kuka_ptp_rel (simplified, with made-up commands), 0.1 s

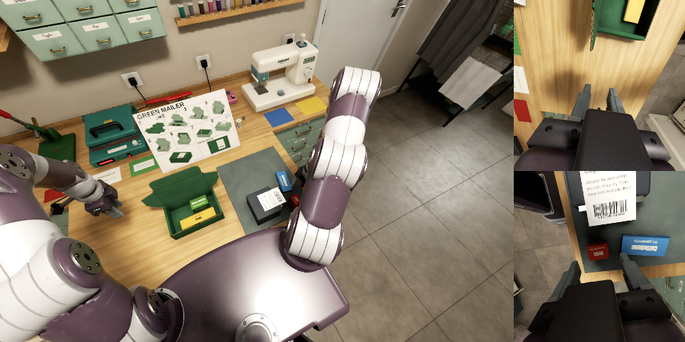R joints 44 48 9 124 -134 -9 -2, 274 -358 104, -2 18 -98, 100 5 -1, 75. L joints 15 30 21 96 0 33 -105, 446 292 212, -1 -1 -100, -100 -1 1, 32. Torso joints 790. Base. Camera 5 -30 871, 48 -23 -84, -43 -90 0

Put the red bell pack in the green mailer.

R: PTP_REL {A1 0.09, A2 0.87, A3 5.85, A4 -5.69, A5 5.05, A6 0.52, A7 -5.45}
